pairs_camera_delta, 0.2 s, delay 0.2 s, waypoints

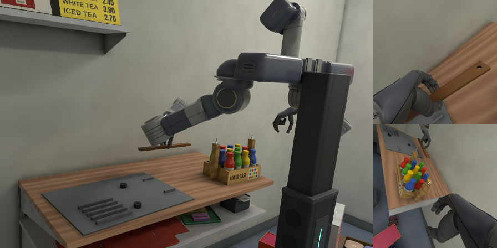R 533 36 1738, -8 98 19, -98 -11 16, 38, tips 15 21 124, 24 73 125, 7 73 125, -9 40 66, -21 39 60. L -101 103 1547, -8 98 19, 62 20 -76, 23, tips 15 -26 124, 24 -64 125, 6 -64 125, -10 -42 56, -22 -42 51. Base. Camera 564, 8 -98 -19

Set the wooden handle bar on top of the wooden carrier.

R: position x=-1 y=+0 z=+0 rotation rx=+0.0 ry=+0.1 rz=+0.2 grip=+1 thumb thumb_x=+0 thumb_y=+0 thumb_z=+0 index index_x=+0 index_y=-1 index_z=+0 middle middle_x=+0 middle_y=-1 middle_z=+0 ring ring_x=+0 ring_y=+0 ring_z=-1 little little_x=+0 little_y=+0 little_z=+0 | L: position x=+143 y=-38 z=+44 rotation rx=+0.1 ry=+0.0 rz=-0.3 grip=-14 thumb thumb_x=+1 thumb_y=-18 thumb_z=-5 index index_x=-1 index_y=+7 index_z=-2 middle middle_x=+0 middle_y=+7 middle_z=-3 ring ring_x=+0 ring_y=+0 ring_z=+0 little little_x=+0 little_y=+0 little_z=+0 | base forward=+0 left=+0 turn_left=+0.0
